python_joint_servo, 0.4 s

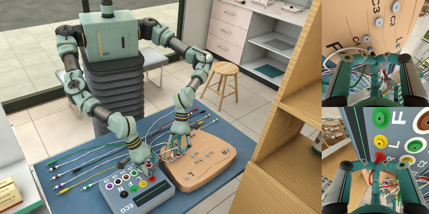R joints 74 6 -78 42 -122 67 31, 721 -12 98, 34 33 -88, -92 31 -24, 1, tips 0 -9 134, 5 3 131, -9 6 134. L joints 76 34 -94 85 -133 61 77, 645 148 84, 43 -21 -88, 78 58 24, 1, tips 0 9 132, 6 -4 129, -8 -6 133. Torso joints 414. Base. Camera 1313 -240 929, -73 32 -61, 37 93 4
right.servo_j([1.290, 0.103, -1.357, 0.728, -2.125, 1.167, 0.535])
right.gripper.move(0.001)
right.move_thumb(0.000, -0.009, 0.134)
right.move_index(0.005, 0.003, 0.131)
right.move_middle(-0.009, 0.006, 0.134)
left.servo_j([1.330, 0.588, -1.643, 1.479, -2.324, 1.064, 1.345])
left.gripper.move(0.001)
left.move_thumb(0.000, 0.009, 0.132)
left.move_index(0.006, -0.004, 0.129)
left.move_middle(-0.008, -0.006, 0.133)
torso.move(0.414)
base.move(0.000, 0.000, 0.000)

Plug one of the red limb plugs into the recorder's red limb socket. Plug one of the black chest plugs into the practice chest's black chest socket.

right.servo_j([1.288, 0.092, -1.355, 0.702, -2.117, 1.165, 0.516])
right.gripper.move(0.000)
right.move_thumb(0.000, 0.001, 0.127)
right.move_index(-0.003, -0.002, 0.124)
right.move_middle(0.003, -0.002, 0.124)
left.servo_j([1.300, 0.574, -1.645, 1.440, -2.321, 1.043, 1.335])
left.gripper.move(0.000)
left.move_thumb(0.000, -0.001, 0.126)
left.move_index(0.000, -0.001, 0.125)
left.move_middle(0.005, 0.003, 0.123)
